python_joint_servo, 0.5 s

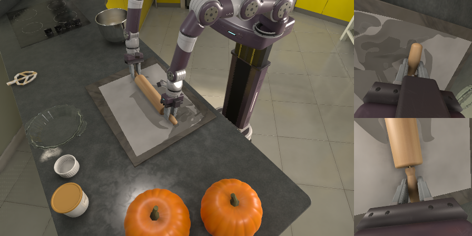R joints 17 71 8 82 66 22 12, 534 -256 41, 25 29 -93, 97 -6 24, 28. L joints -13 76 -5 90 108 -9 -9, 556 107 44, 30 9 -95, 95 -6 30, 26. Torso joints 943. Camera 893 683 880, -34 -51 -79, -80 60 -4
right.servo_j([0.303, 1.240, 0.142, 1.423, 1.144, 0.391, 0.210])
right.gripper.move(0.028)
left.servo_j([-0.230, 1.335, -0.095, 1.569, 1.887, -0.160, -0.158])
left.gripper.move(0.026)
torso.move(0.943)

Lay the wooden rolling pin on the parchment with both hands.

right.servo_j([0.302, 1.251, 0.141, 1.410, 1.143, 0.386, 0.215])
right.gripper.move(0.047)
left.servo_j([-0.228, 1.345, -0.093, 1.554, 1.876, -0.167, -0.152])
left.gripper.move(0.045)
